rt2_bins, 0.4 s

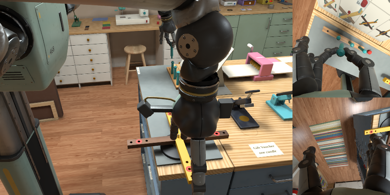R 483 -380 1205, 0 -1 -100, 0 100 -1, 126, tips 0 -75 145, 23 74 147, 0 74 147, -23 74 147. L 557 586 1082, 23 13 -97, 49 -87 0, 7, tips 0 12 144, 23 -80 144, 0 -12 146, -23 -79 145. Base. Camera 401 -687 1544, 0 84 -54, 100 -1 -2

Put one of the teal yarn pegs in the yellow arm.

0 128 128 128 128 128 128 0 128 128 128 128 128 128 128 128 128 128 128 128 125 50 125 129 129 100 255 128 128 128 128 128 128 128 128 128 128 128 128 128 128 128
